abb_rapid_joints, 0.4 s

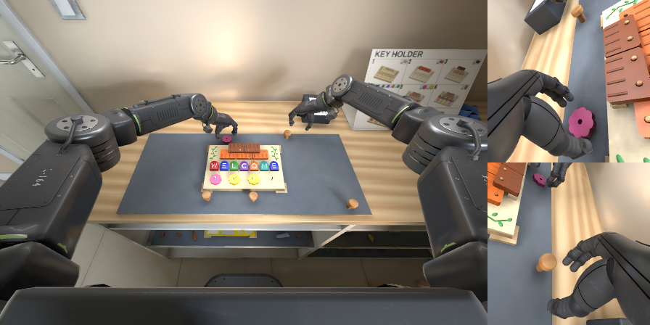R joints 81 34 -95 50 122 -53 -57, 660 -215 76, 0 0 -100, 50 87 0, 47, tips 12 9 105, 20 69 106, 5 69 105, -8 34 56, -18 32 50. L joints 79 22 -100 58 109 -39 -33, 643 69 37, 0 1 -100, -53 85 1, 54, tips 13 -6 105, 20 -72 105, 5 -73 105, -8 -34 56, -18 -33 50. Torso joints 726. Base. Head 0 54. Camera 129 -1 566, 59 0 -81, 0 -100 0
T_ROB_R: MoveAbsJ [80.7,33.7,-94.9,49.8,121.6,-52.9,-57.4], vmax, fine, tool0;
T_ROB_R: g_MoveTo 46.7;
T_ROB_R: Set_thumb [12.1,9.5,104.8];
T_ROB_R: Set_index [19.9,68.9,105.6];
T_ROB_R: Set_middle [5.3,68.7,105.3];
T_ROB_R: Set_ring [-8.0,33.5,55.7];
T_ROB_R: Set_little [-17.7,32.4,49.9];
T_ROB_L: MoveAbsJ [79.1,22.2,-100.4,57.8,108.8,-39.2,-33.1], vmax, fine, tool0;
T_ROB_L: g_MoveTo 53.6;
T_ROB_L: Set_thumb [12.6,-6.2,104.6];
T_ROB_L: Set_index [19.8,-72.3,105.3];
T_ROB_L: Set_middle [5.4,-72.5,105.2];
T_ROB_L: Set_ring [-8.4,-34.1,55.6];
T_ROB_L: Set_little [-17.9,-32.8,49.8];
Set_torso [725.8];
Set_base [0.0,0.0,0.0];
Set_head [0.1,53.9];

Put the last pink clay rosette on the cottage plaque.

T_ROB_R: MoveAbsJ [80.7,33.8,-94.9,49.9,121.5,-52.8,-57.3], vmax, fine, tool0;
T_ROB_R: g_MoveTo 47.2;
T_ROB_R: Set_thumb [12.2,9.5,104.8];
T_ROB_R: Set_index [19.9,68.7,105.6];
T_ROB_R: Set_middle [5.2,69.5,105.3];
T_ROB_R: Set_ring [-8.0,33.5,55.9];
T_ROB_R: Set_little [-17.3,32.4,49.1];
T_ROB_L: MoveAbsJ [78.0,21.8,-101.9,57.7,107.6,-35.9,-30.3], vmax, fine, tool0;
T_ROB_L: g_MoveTo 53.5;
T_ROB_L: Set_thumb [12.7,-6.1,104.6];
T_ROB_L: Set_index [20.0,-72.5,105.3];
T_ROB_L: Set_middle [5.3,-72.8,105.2];
T_ROB_L: Set_ring [-8.4,-34.2,55.6];
T_ROB_L: Set_little [-17.7,-32.9,49.7];
Set_base [0.0,0.1,0.0];
